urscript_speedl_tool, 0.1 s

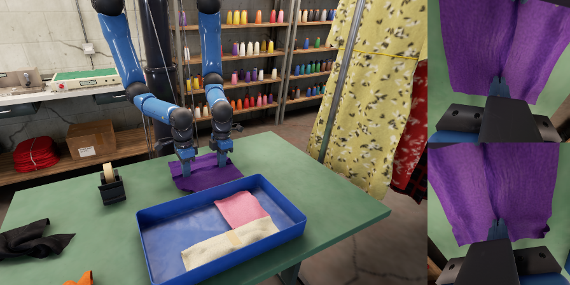R -109 535 722, 0 100 0, 42 0 -91, 2. L 27 535 782, 0 100 1, -42 -1 91, 2. Base. Camera 548, 0 49 87, 100 1 0

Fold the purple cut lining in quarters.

speedl(in_tool([0.001, 0.003, -0.045, -0.07, -0.01, 0.00]), a=5) # right
rq_move(247) # right
speedl(in_tool([-0.004, -0.007, -0.045, 0.10, 0.01, 0.00]), a=5) # left
rq_move(247) # left
set_base([0.000, 0.000, 0.00])
